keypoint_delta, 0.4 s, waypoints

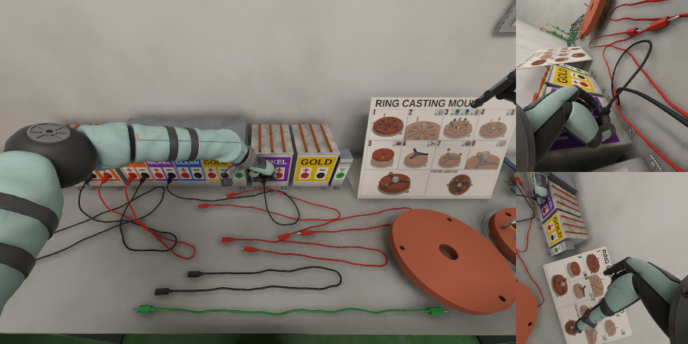R 408 166 290, 27 96 11, -36 0 93, 61, tips 13 -11 103, 13 89 104, 5 37 63. L 17 463 421, 0 95 30, -100 0 -1, 0, tips 19 -30 88, 16 -47 93, 6 -38 53. Base. Head 0 34. Camera 509, 0 71 70, 100 0 0

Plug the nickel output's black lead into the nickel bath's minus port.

R500501503498500503501500495t500500500i500500500m500500501 L499499504499501499499501500t500479487i506525479m500500500 B500500500
